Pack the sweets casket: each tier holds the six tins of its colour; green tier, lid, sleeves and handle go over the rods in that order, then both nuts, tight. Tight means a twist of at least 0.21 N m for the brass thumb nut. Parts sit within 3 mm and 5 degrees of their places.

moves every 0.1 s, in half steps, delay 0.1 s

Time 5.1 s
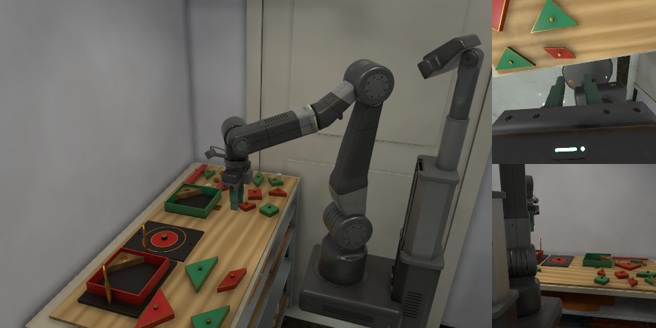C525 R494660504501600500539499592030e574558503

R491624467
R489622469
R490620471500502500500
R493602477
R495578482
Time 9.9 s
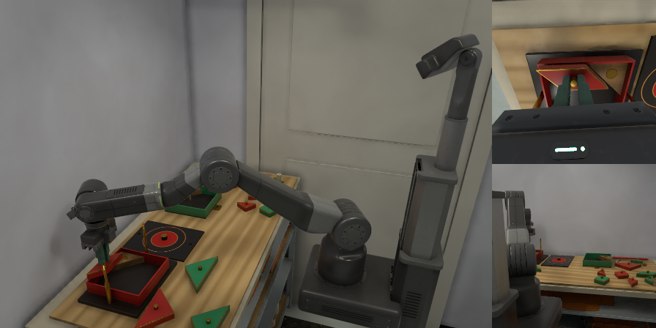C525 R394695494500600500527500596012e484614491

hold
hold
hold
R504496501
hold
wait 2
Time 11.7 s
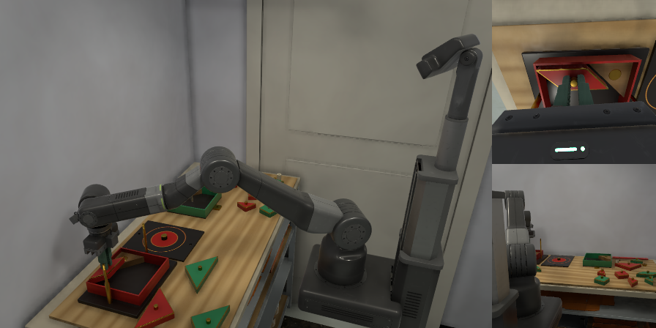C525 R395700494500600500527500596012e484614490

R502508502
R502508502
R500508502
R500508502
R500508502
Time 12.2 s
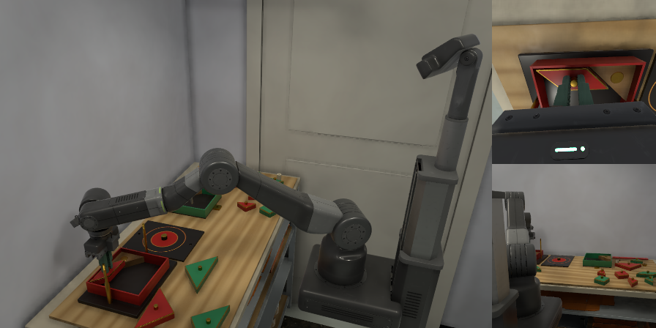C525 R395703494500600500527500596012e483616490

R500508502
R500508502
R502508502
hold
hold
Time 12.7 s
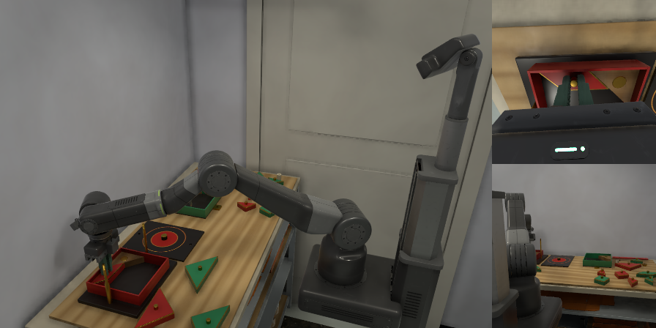C525 R395706494500600500527500596012e483617490

hold
R502498500500500500515
R502498500500500500509
hold
hold
hold
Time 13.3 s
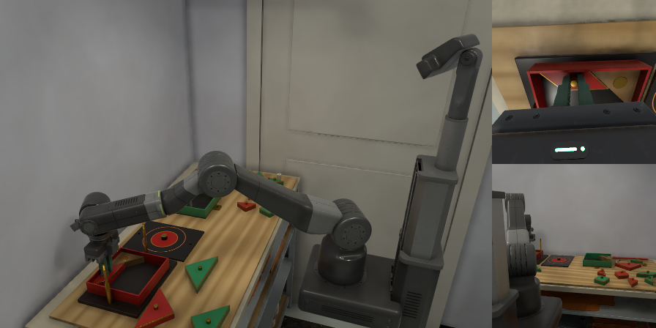C525 R394706494500600500527500596024e483617490

hold
R503484504
R505460505
R515440522500506500510
R532436554500516500500
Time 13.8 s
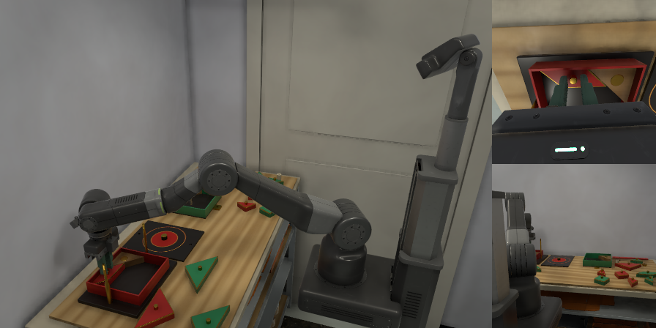C525 R395701495500600500527500596021e485613491

R547442586500524500500
R558458609500530500500
R563472616500532500500
R563482612500532500500
R560486608500530500500
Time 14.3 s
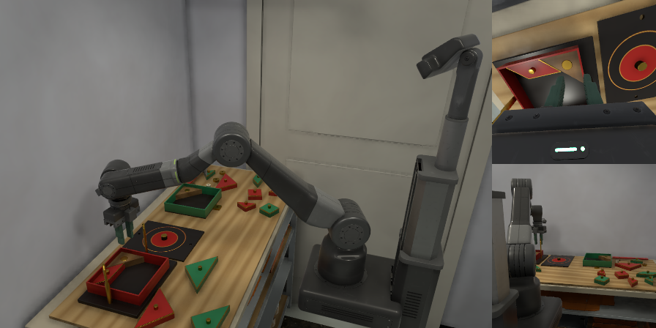C525 R409689521499600500551500586031e496596506

R558490607500530500500
R558492607500530498500
R560494606500530498500
R560498606502530500500
R560498606502530500500
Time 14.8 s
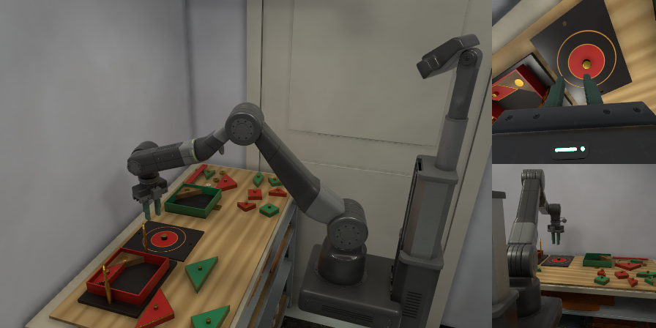C525 R425687551500600499573501568031e504589520

R558498605500530500500
R558500607500530500500
R558500607502530500500
R560502604502530500500
R560504604500530500500
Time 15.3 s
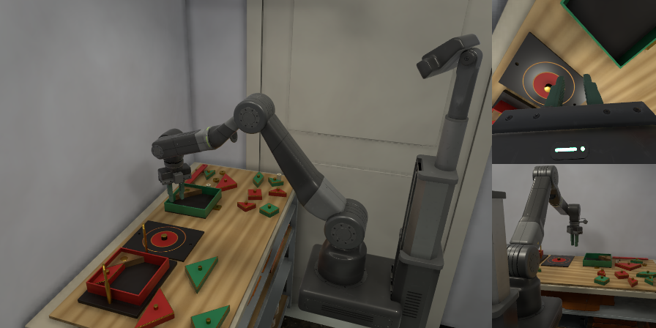C525 R440688580500600500590500544031e510588534

R558506605500530500500
R558506605502530500500
R558508605502530500500
R558512605500530500500
R557516603500530498500
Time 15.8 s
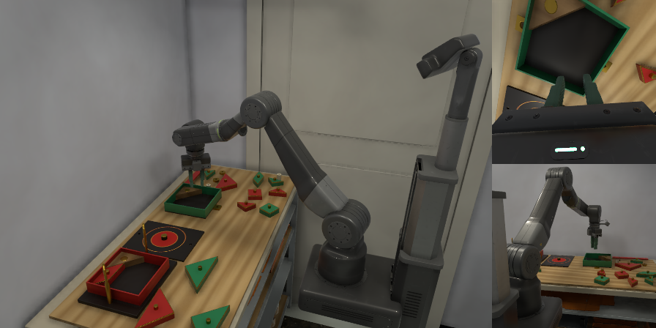C525 R456690610499600500599501516031e515592551

R557518603502530500500
R557520603502530500500
R557524603500528500500
R555526601500528500500
R552524591502528500500
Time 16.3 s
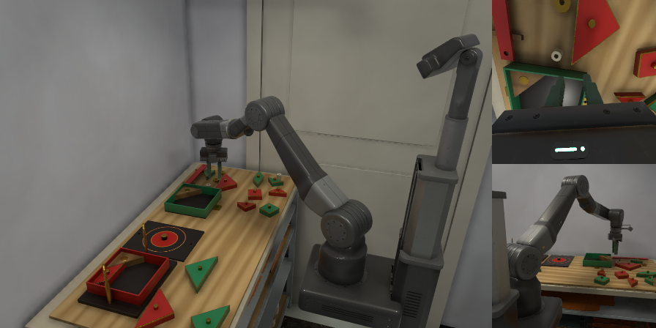C525 R472696639500600499599500488031e518603569

R543518575502522500500
R530512550502514500500
R513504522
hold
R499498496500500500500
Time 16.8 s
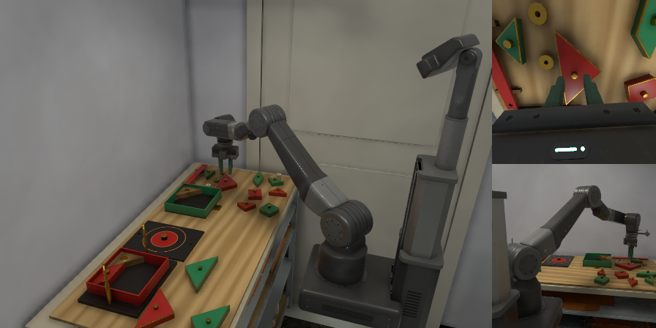C525 R480700654500600500597500474031e520610576

hold
R502498498
hold
hold
R501496494
hold
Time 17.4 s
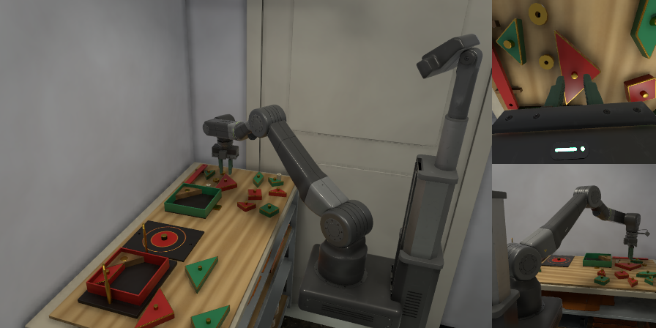C525 R480700654500600500597500474031e520610576

hold
hold
R499516494
R499536490
R499542492500502500500
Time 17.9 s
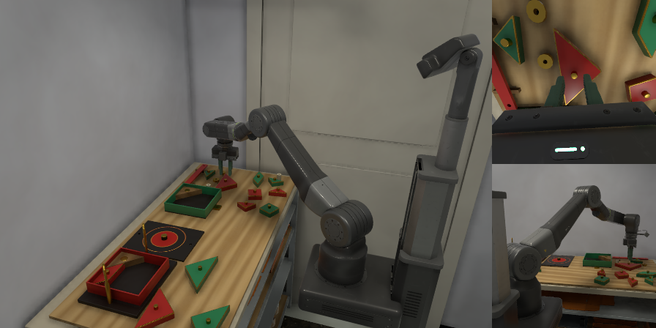C525 R479704652500600500597500474031e520611576

R501534496
R501518496
R502504498
hold
R502498498500500500470
hold
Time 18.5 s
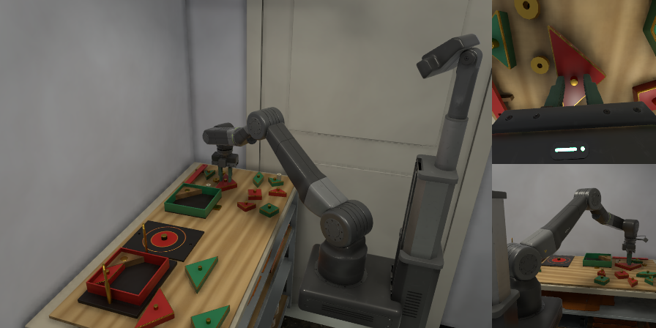C525 R479709652500600499596500473031e519613577

hold
hold
hold
hold
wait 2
R502462498
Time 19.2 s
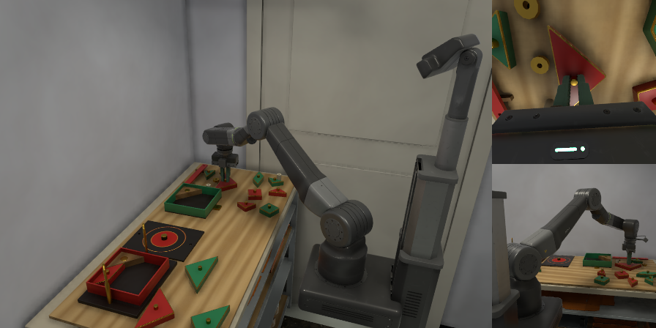C525 R479709652500600499596500473012e519613577

R502424498
R502392498
R502380498
R502374498
R502378498
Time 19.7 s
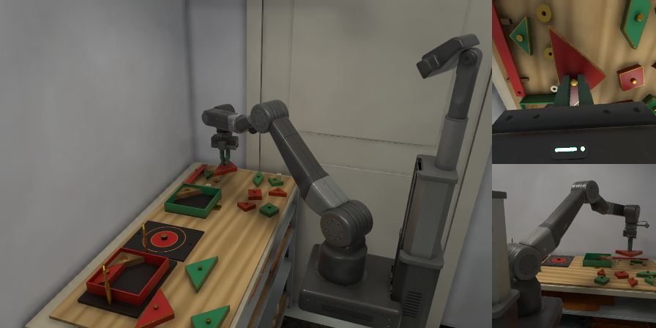C525 R479681652500600500596500473012e523603572

R499394494500498500500
R498418486500494500500
R488448457500478500500
R477470425500460500500
R467486398502448500500
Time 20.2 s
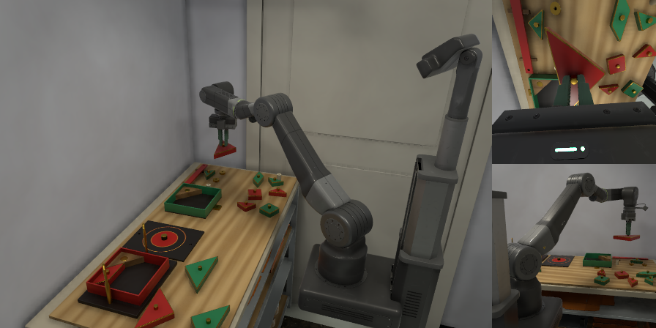C525 R476663643500600500599500490012e524594564

R463494386500440500500
R463498382500436500500
R463498382500436500500
R462496380500436500500
R462496380498436500500
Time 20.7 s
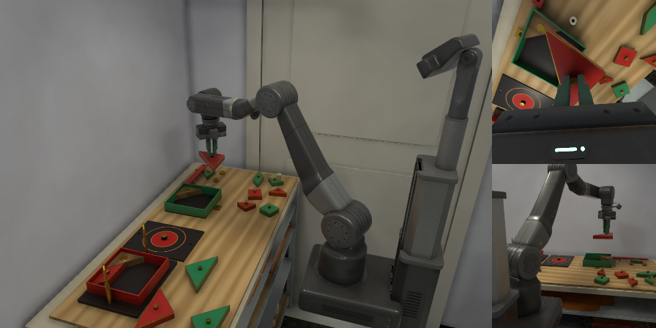C525 R466662612500600501588500548012e526581544

R462498380498438500500
R462498380500438500500
R462498380500436500500
R463498382500436500500
R463496382500436500500
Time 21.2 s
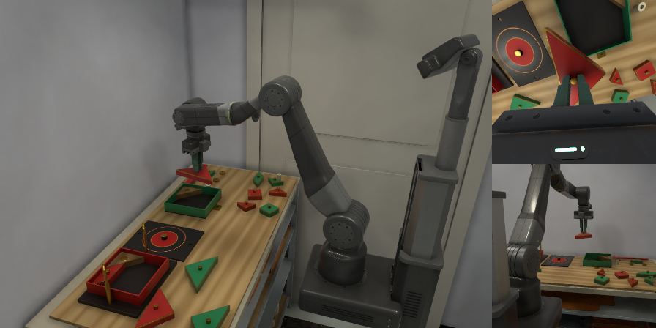C525 R455662579500600501544499590012e527574527

R463496382498436500500
R463498382498438500500
R463500382500438500500
R463498382500436500500
R463496382498436500500
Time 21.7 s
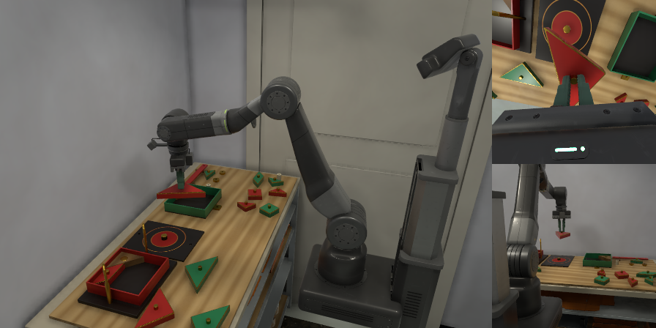C525 R444662546500600501484499599012e525572514

R463498384498436500500
R463500384500436500500
R463498382500438500500
R463498382498438500500
R465498384498436500500
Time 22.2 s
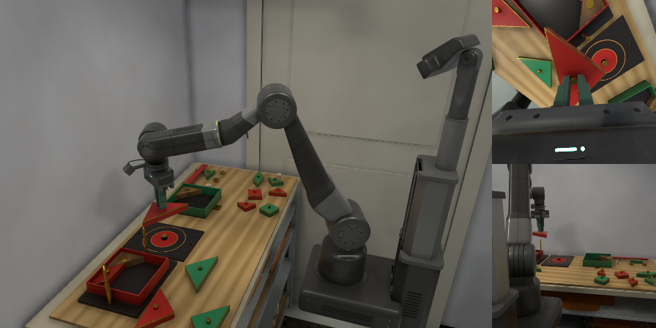C525 R433662514501600501430500572012e520575501

R465500386498438502500
R469504397498446502500
R474516419500454500500
R485542454500472500500
R496570484
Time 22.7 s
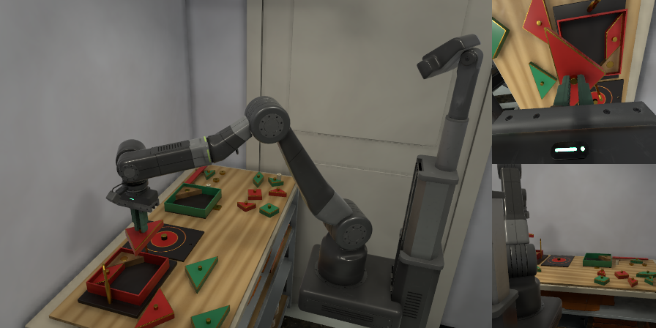C525 R425667489500600501405500533012e514580491

R502594500
R502608502
R502598502
R502574502
R504540501
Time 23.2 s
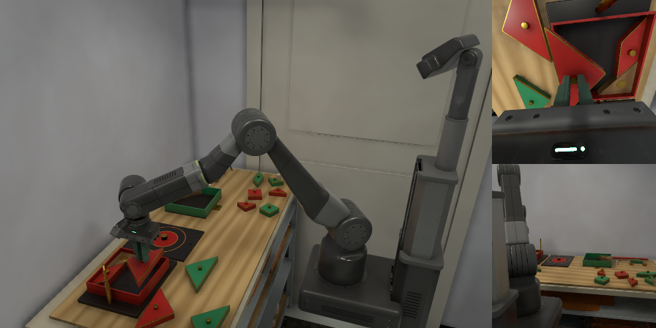C525 R425693489500600500405500533012e505588489

hold
hold
R502496502500498500500
hold
hold
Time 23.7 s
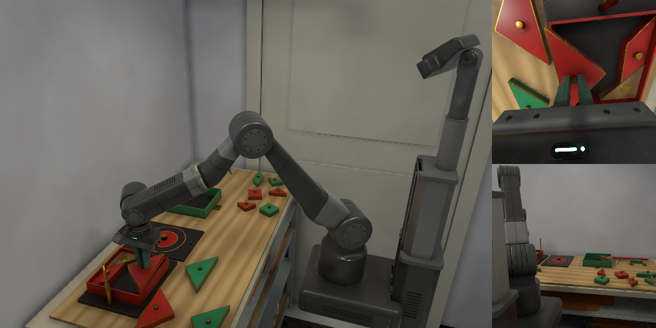C525 R425695489500600500405500532012e505588489

hold
hold
R503498504
R503498506
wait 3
R502498500500504500500
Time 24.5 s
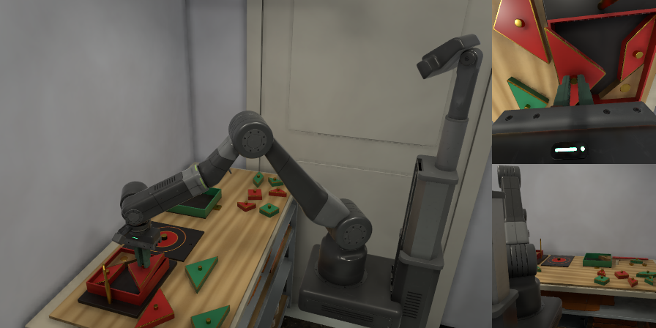C525 R425695490500600500405500532012e505588489

R500502502500512500500
R500506502500514500500
R500508502
R502508502
R502508502
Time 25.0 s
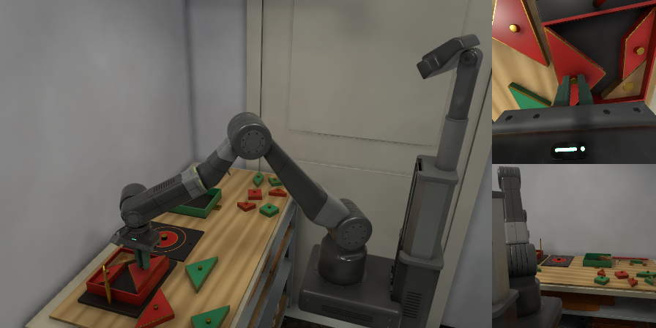C525 R425697490500600501408500539012e503589489

R502510502
R502510502
R502508502
R502508502
R504508499
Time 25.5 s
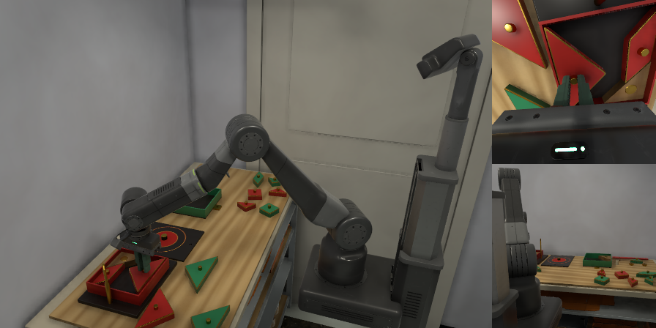C525 R425700490500600501408500539012e502591489

R504508499
R504508499
R504508501
R504508499
R504508499
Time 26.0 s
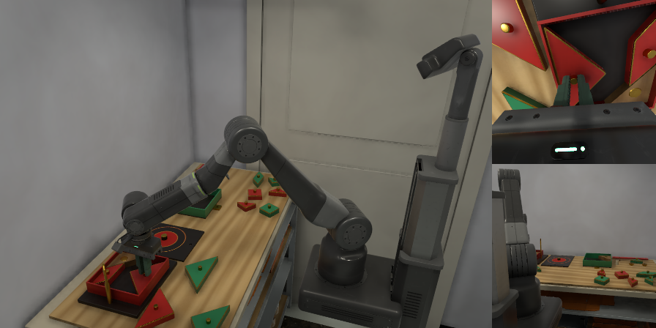C525 R425703490500600500408500539012e501591488

R502510502
R502508502
hold
hold
R502498502
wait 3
R502498502500500500514
hold
hold
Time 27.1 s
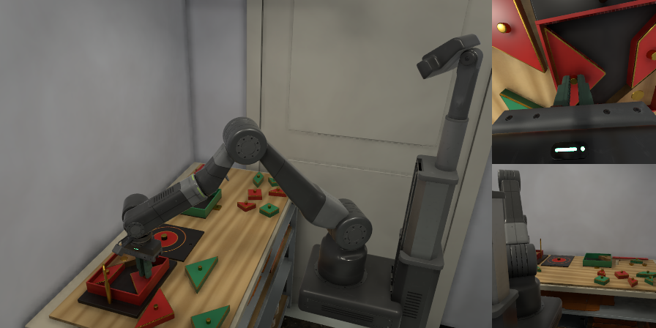C525 R425705490501600501408500539012e501592488

hold
hold
R502498500
R502492500
R505472503498502502500
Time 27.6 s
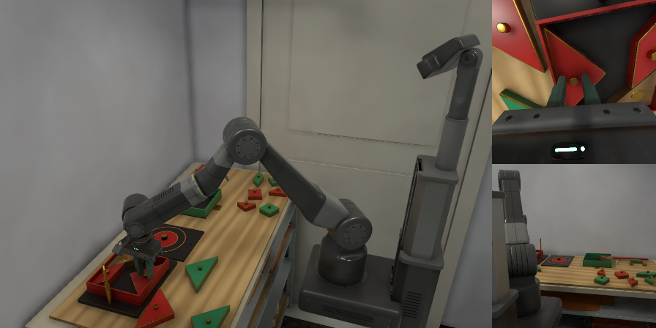C525 R425704490501600501408500539026e501592488

R512456514498508502504
R533460544500524500500
R551472573500540500500
R567482597500552500500
R574488608500558500500
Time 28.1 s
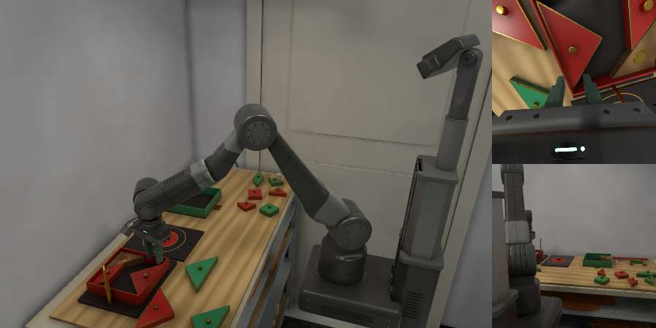C525 R435696504500600500422500563030e510582496

R574494606500558500500
R569496601500556500500
R569496597500554500500
R569498597500554498500
R569498597500554498500
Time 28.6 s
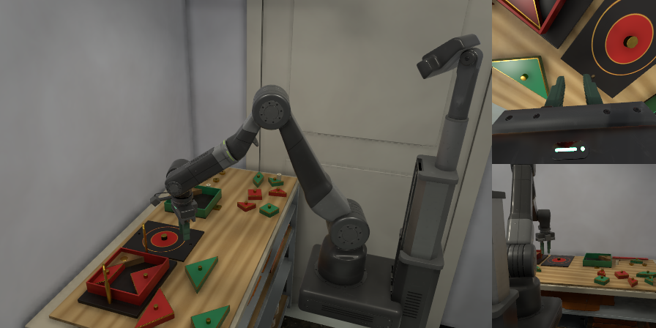C525 R454695532499600499466500594030e520575510

R567498597502554500500
R567500597502554500500
R567502597500554500500
R569502597500554500500
R569502597502554498500
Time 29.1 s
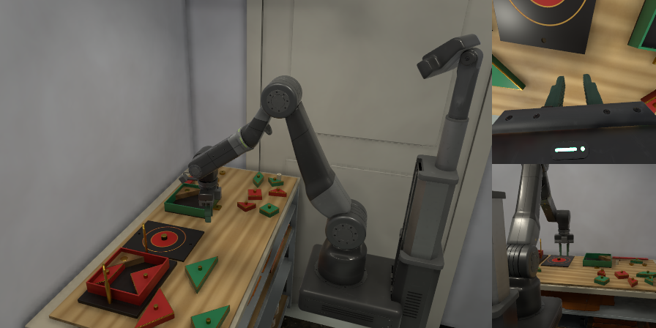C525 R473696559499600499517501598030e528572522

R567504597502554498500
R567506597502554500500
R567508597502552500500
R566510595500552500500
R566512595500554500500
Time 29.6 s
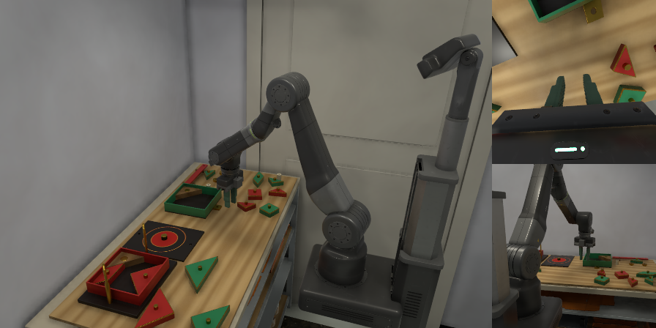C525 R491698587499600499564501577030e533574536

R564512590502550500500
R553508575502542500500
R538506553502530498500
R520502525502514498500
R505500505500504500500
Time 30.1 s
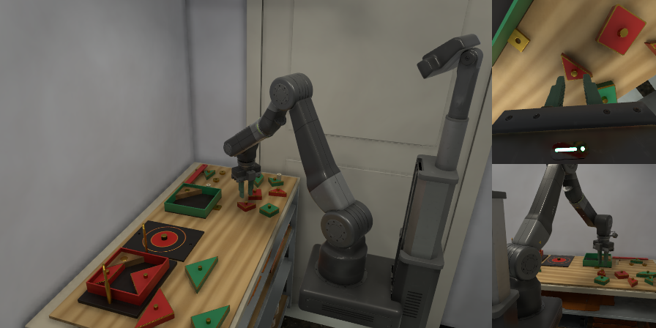C525 R503700604500600500586500551030e536577547

hold
hold
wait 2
R499498494
hold
hold
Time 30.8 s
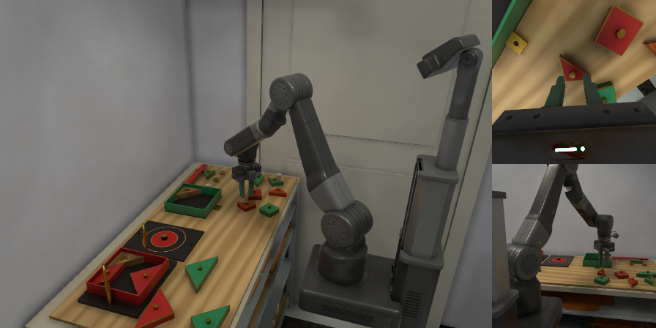C525 R502700604500600500586500551030e536577547

hold
R501518494
R501536492
R501540494
R502532498
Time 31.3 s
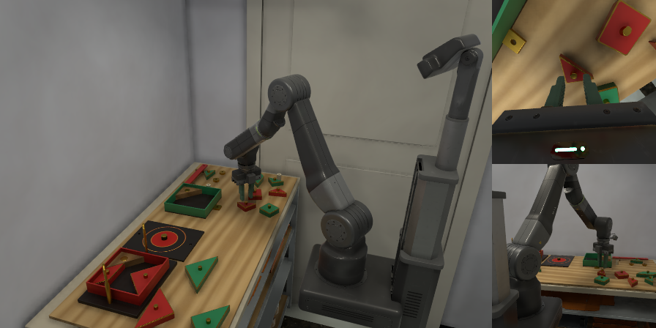C525 R502706603500600499586500551030e533579549

R502518498
hold
hold
R500498498502500500470
hold
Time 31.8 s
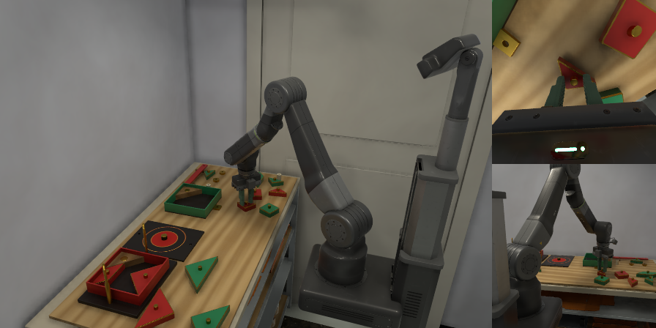C525 R502709603500600500586500551030e532580550

hold
hold
hold
hold
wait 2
R494470489500496500500
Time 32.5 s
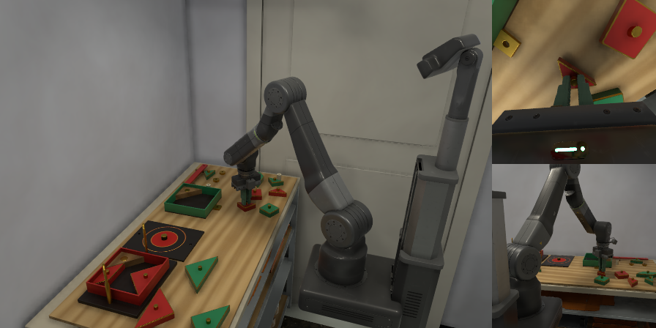C525 R502709603500600500586500551011e532580550

R482440476500492500500
R465422457500486500500
R451416442500480500500
R444414437500478500500
R444416435498476500500
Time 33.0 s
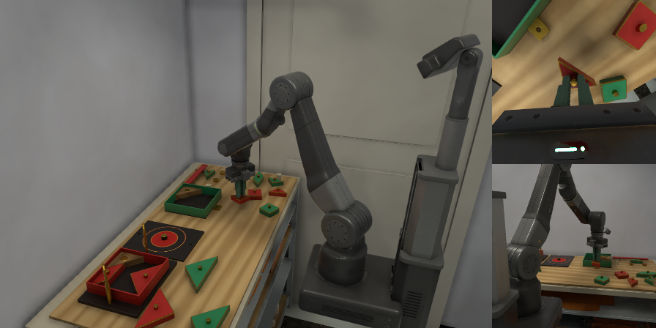C525 R493691593500600501579500562011e537571535

R442420432498474500500
R437426428500474500500
R432434425500472500500
R430444421498470500500
R427454418498470502500
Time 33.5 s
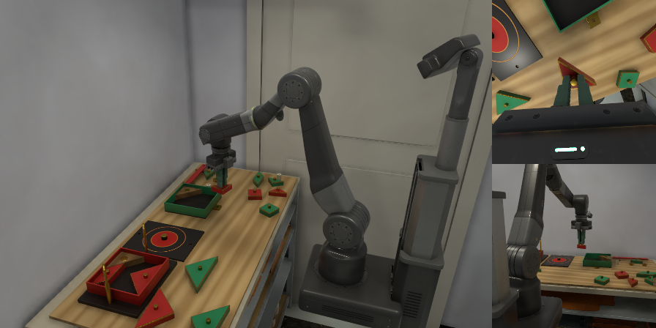C525 R476672574500600501561499580011e539567522

R427462416500470502500
R425470414500468500500
R423478412498466500500
R421486413498466500500
R423492412500468500500
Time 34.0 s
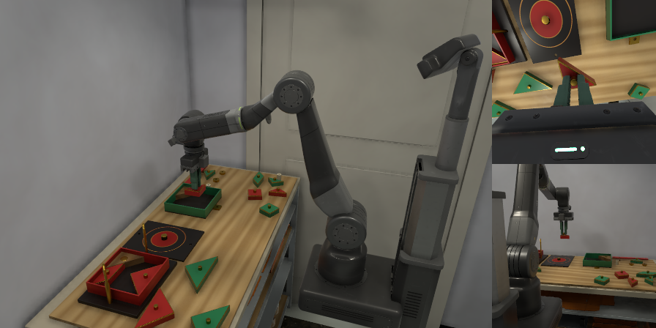C525 R454663550500600500534500594011e531569514

R423496412500468502500
R422498410498466502500
R423498412498466500500
R421498413500468500500
R421500413500468502500
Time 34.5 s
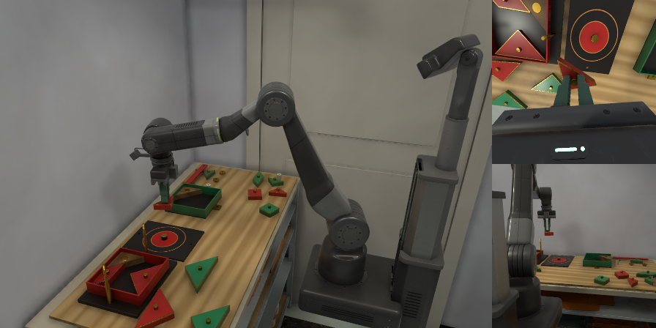C525 R432662526500600500502500600011e517577505

R423500412498466502500
R423498412498466500500
R423500414500468500500
R435508427500474502500
R451522444498480502500
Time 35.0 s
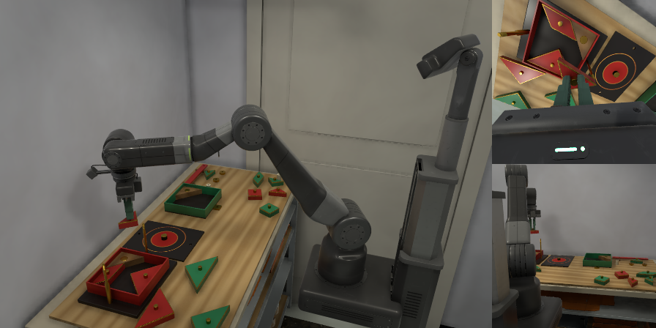C525 R410663502500600501472500596011e500591494

R476546471498488500500
R493572491
R500594500500498502500
R502604502
R502594502
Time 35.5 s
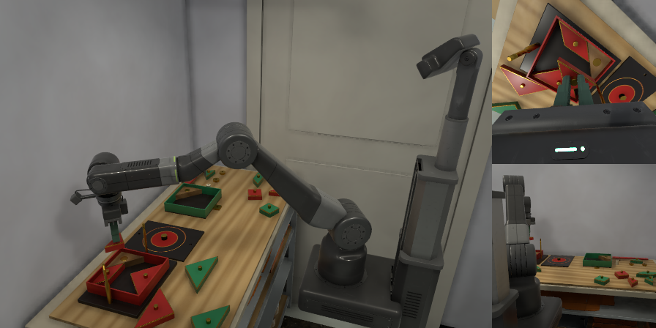C525 R405682496500600500464500593011e494599492

R502572502
R504538501
hold
hold
R502498502
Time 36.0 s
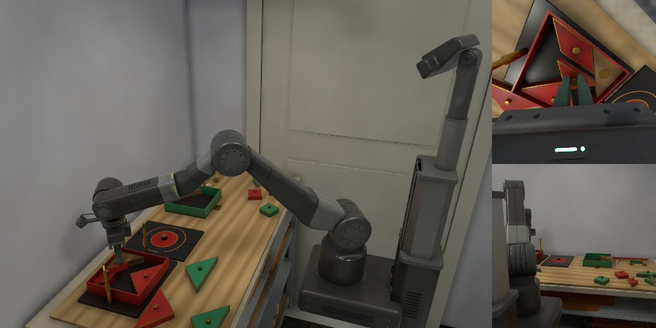C525 R405695496500600500464500593011e492602491

hold
hold
R503498504
R503498506
hold
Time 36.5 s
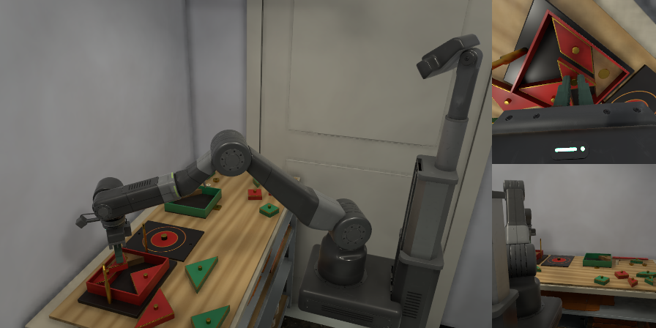C525 R405695496500600500464500593011e492602492

hold
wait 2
R504502499
R504506499
R504508499
R504508501
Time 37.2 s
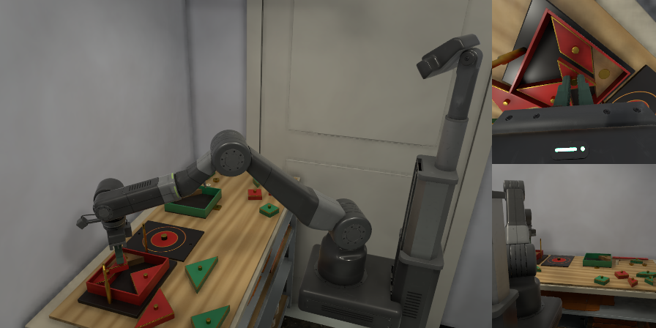C525 R405697496500600500464500593011e491603492

R502508502
R502508502
R502510502
R502508502
R502508502
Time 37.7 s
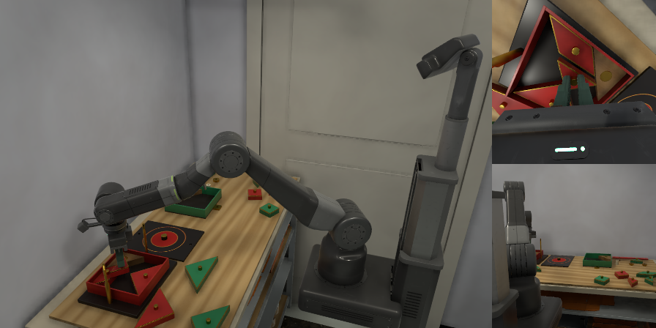C525 R405700496500600500464500593011e491604492

R502508500
R502510500
R502510502
R500510502
R500508502
